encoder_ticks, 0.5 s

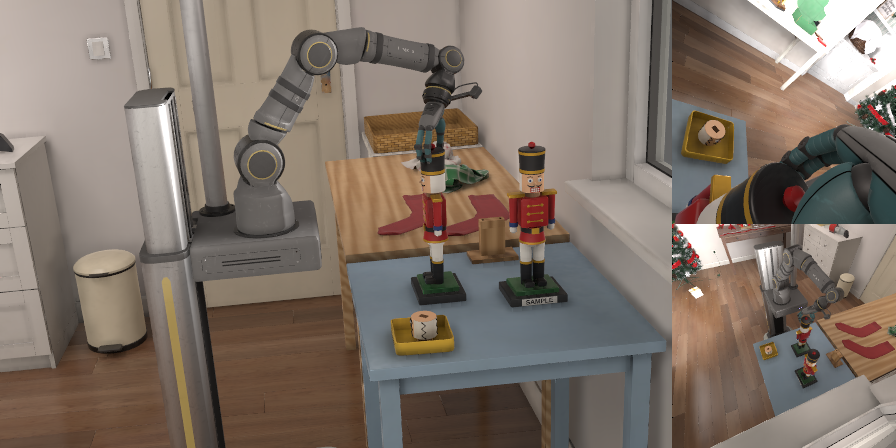R joints -9 26 4 81 -24 102 144, 447 2 337, 1 -1 -100, -64 -77 0, 50, tips 11 8 104, 20 69 106, 4 71 106. Torso joints 581. Base. Camera 139 -1852 822, 4 95 -32, 99 -7 -8
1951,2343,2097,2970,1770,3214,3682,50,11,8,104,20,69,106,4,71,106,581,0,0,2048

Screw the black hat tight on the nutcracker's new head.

1953,2343,2096,2957,1774,3231,3677,61,11,0,104,20,77,106,4,78,106,581,0,0,2048
